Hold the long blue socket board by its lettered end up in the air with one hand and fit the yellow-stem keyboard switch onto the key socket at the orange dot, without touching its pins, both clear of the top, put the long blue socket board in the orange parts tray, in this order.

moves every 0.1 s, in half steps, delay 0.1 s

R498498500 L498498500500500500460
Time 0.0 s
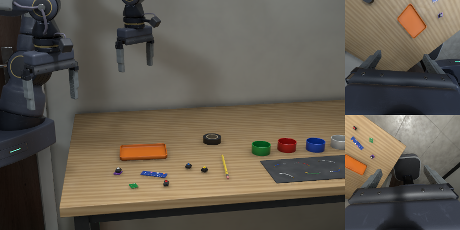C519 R426588528500600500430500429110e349518519 L470590624500600500430500429110e399508646

L502510486500498500460
L507530465500494500460
L513548441500490500500
L519564424500486498500
L521572414500482498460
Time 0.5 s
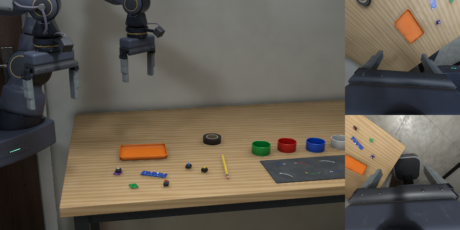C519 R427588528500600500430500429110e350518519 L473598614500600500434500425093e405509644

L521572414500480500460
L523574410500478498500
L523572412498476498500
L523574412498476498500
L525574411500476498500
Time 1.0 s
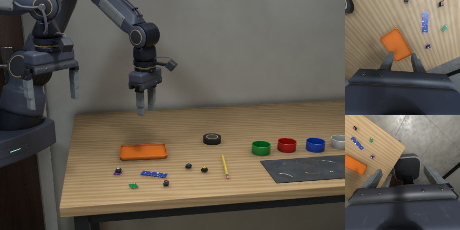C519 R427588528500600500430500429110e349518519 L480619590499600500451500413046e427515632

L523574414500478498500
L523574414500480498500
L521572424498482498500
L515566439498486498500
L510554460500492500500
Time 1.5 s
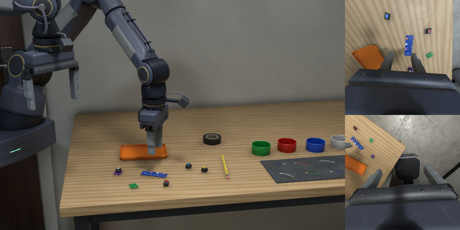C519 R427588528500600500430500429110e349518519 L486640568500600500468500405046e445529612

L505544477
L501526494500498498500
L500508500
hold
hold
hold
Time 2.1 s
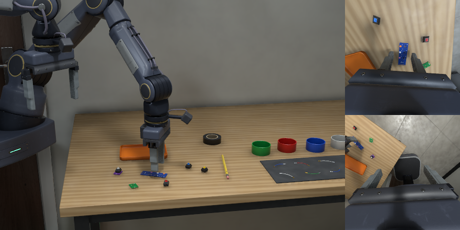C519 R427588528500600500430500429110e349518519 L488648563500600500471500404046e449536605

hold
L496496501
R496500501
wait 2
L498500500500500500492
L498516498
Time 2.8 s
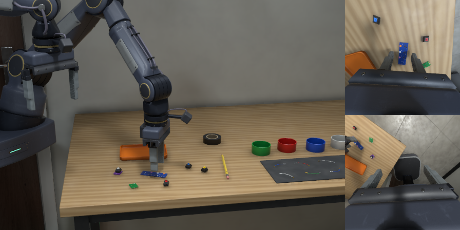C519 R426589528500600500430500429110e349518519 L488648563500600500471500404046e449535605

L499534496498500500500
L500534498
L498522500
L498510500
hold
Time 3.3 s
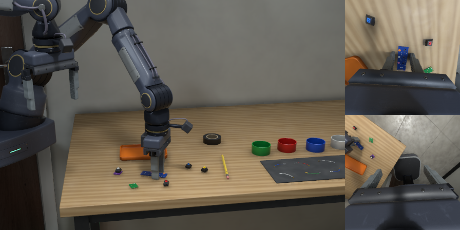C519 R426589528500600500430500429110e349518519 L488655563500600499471499404037e452539604

hold
hold
L498500500
L498498500500500500462
hold
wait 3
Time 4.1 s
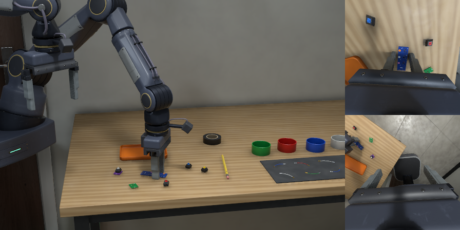C519 R426589528500600500430500429110e349518519 L488655563500600500471500404028e452539603

hold
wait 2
R514518528509504491460 L496470501500492500500
R535538557521506479460 L497444505500480500500
R551552581533510465460 L495434521500460500500
R563560598543514451500 L491434536500440500500
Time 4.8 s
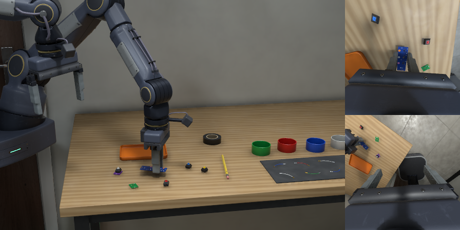C519 R430593534507599507429510431110e350519519 L488649563500600500478500403024e449536605

R566558599548516442460 L490442544500426500500
R563552594549516438460 L489452548500420500500
R559546586547516438460 L489462550500422500500
R554542579543518439460 L489468550500426500500e473474524
R554538577541516439500 L489470550500426500500
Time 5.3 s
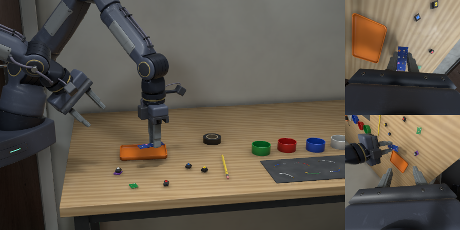C519 R448608559556572540442569457046e353526509 L486635575500600499543499410024e439524611

R558538578539516437500e598644451 L488470554500422500500
R563538580537518438500e615654495 L487470559500418500500
R563530580532514443500e609652528 L486470567500416502500
R561526572523510454500 L484468569500418502500
R554516552514508470500 L485470561500436500500
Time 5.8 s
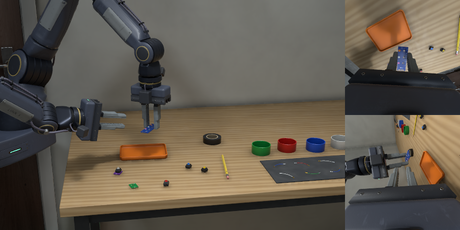C519 R466619581588515545486599493020e379561503 L483627591500600499594499465024e430517619

R543506532508504485500 L487474548502458500500
R525500517 L492484527502478500500
L497494509
hold
L498498500500500500500
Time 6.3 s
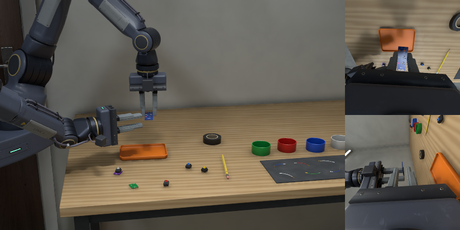C519 R476621589590500543500600500020e388576510 L481622602501600500600499501024e424513624

hold
hold
hold
R496496501
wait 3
R511500506
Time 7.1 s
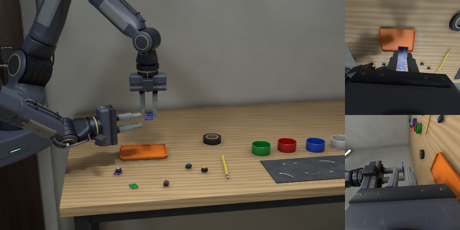C519 R476621589590500543500600500020e388575510 L481622602500600500600500501024e424513624

R522500513
R524500515498500500500
R520498511
R513498508
R509498505
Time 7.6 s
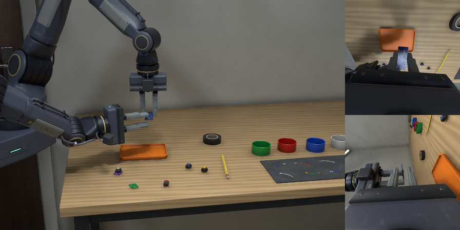C519 R481621592590500543500600499020e390577514 L481622602500600500600500501024e424513624

hold
hold
R496498501500500500480
R498498500
hold
hold
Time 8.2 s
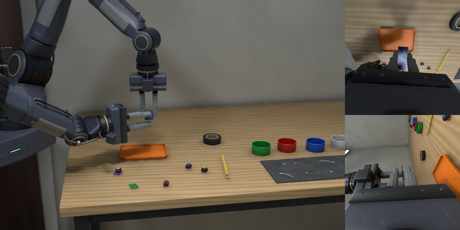C519 R483621592590501543500600499013e391577515 L481622602500600500600500501024e424513624

hold
hold
hold
hold
L498498500500500500512
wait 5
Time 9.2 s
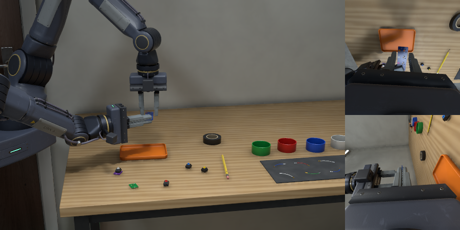C519 R483621592590500543500600499001e391577515 L481622602500600500600500500036e425513624

L501484496500502500500
L510460488500506500500
L532454469500516500500
L560470444500530500500
L580494429500540500500
